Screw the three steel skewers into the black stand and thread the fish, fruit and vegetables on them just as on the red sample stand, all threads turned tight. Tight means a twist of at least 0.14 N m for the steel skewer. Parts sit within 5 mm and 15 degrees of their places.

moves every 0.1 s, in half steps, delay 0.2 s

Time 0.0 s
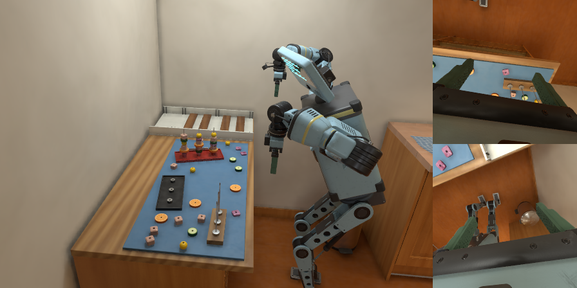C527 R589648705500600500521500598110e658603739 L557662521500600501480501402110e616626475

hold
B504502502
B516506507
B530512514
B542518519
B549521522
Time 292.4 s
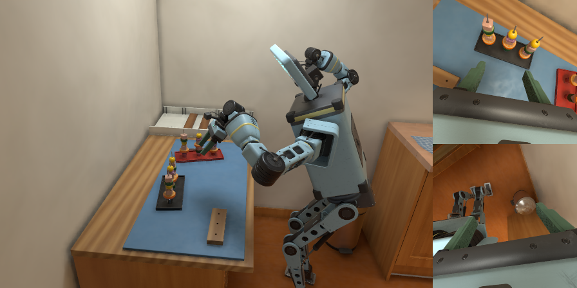C527 R638648719500600501535499594110e702632737 L485666557440580490484500599070e548652498

hold
hold
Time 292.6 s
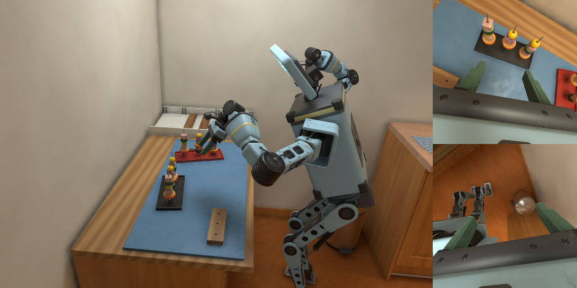C527 R638648719500600501535499594110e702632737 L485666557440580490484500599070e548652498

done
